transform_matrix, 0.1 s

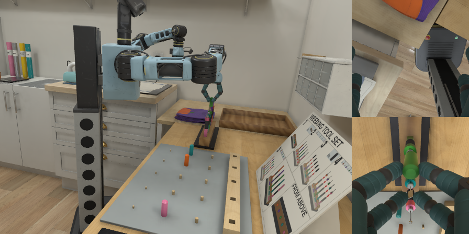R 465 -86 209, 0 0 -100, 90 -43 0, 13, tips 19 -14 131, 19 15 131, -19 11 130, -19 -10 129. L 363 268 299, 0 0 -100, 0 -100 0, 112, tips 19 66 131, 19 -66 131, -19 -66 131, -19 66 131. Base. Camera 39 -1192 466, 22 93 -29, 98 -21 6
right matrix: 0.434 0.901 0.001 0.465 0.901 -0.434 -0.004 -0.086 -0.003 0.002 -1.000 0.209; gripper: 0.013; thumb: 0.019 -0.014 0.131; index: 0.019 0.015 0.131; middle: -0.019 0.011 0.130; ring: -0.019 -0.010 0.129
left matrix: 1.000 0.000 -0.002 0.363 0.000 -1.000 -0.001 0.268 -0.002 0.001 -1.000 0.299; gripper: 0.112; thumb: 0.019 0.066 0.131; index: 0.019 -0.066 0.131; middle: -0.019 -0.066 0.131; ring: -0.019 0.066 0.131
base: 0.000 0.000 0.000

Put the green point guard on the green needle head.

right matrix: 0.434 0.901 0.001 0.464 0.901 -0.434 -0.004 -0.086 -0.003 0.002 -1.000 0.195; gripper: 0.000; thumb: 0.019 -0.010 0.130; index: 0.019 0.009 0.129; middle: -0.019 0.009 0.129; ring: -0.019 -0.008 0.129
left matrix: 1.000 0.000 -0.003 0.364 0.000 -1.000 0.000 0.269 -0.003 0.000 -1.000 0.299
